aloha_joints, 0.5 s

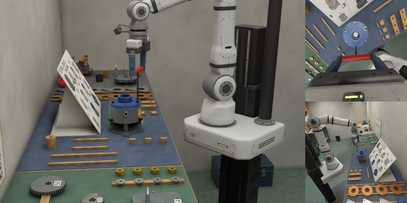R joints 24 -6 115 0 71 43, 388 -149 250, 0 -1 -100, -92 -40 0, 89. Torso joints 439. Base. Camera 1477 1013 611, -68 -67 -29, -71 71 1
[0.421, -0.102, 2.006, -0.009, 1.234, 0.742, 0.81, 0.439, 0.000, 0.000, 0.000]

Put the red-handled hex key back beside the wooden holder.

[0.395, 0.093, 1.734, -0.008, 1.312, 0.646, 0.72, 0.439, 0.000, 0.000, 0.000]
